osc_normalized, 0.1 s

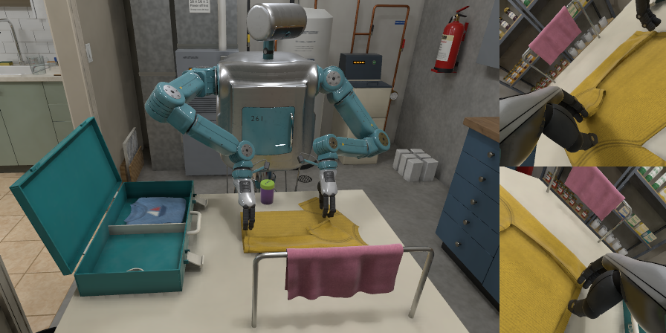R 457 -98 846, 1 0 -100, 100 0 1, 34, tips 15 22 124, 21 71 125, 4 71 125. L 403 165 842, 1 1 -100, -100 0 -1, 35, tips 15 -22 124, 21 -71 126, 4 -71 125. Base. Camera 1327 -170 1477, -89 8 -45, 8 100 1

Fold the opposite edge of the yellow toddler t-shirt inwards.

[-0.010, 0.000, 0.023, 0.000, 0.000, 0.000, 0.28, 0.000, 0.000, 0.000, 0.000, 0.000, 0.000, 0.000, 0.000, 0.000, -0.018, -0.002, 0.030, 0.000, 0.000, 0.000, 0.28, 0.000, 0.000, 0.000, 0.000, 0.000, 0.000, 0.000, 0.000, 0.000, 0.000, 0.000, 0.000]
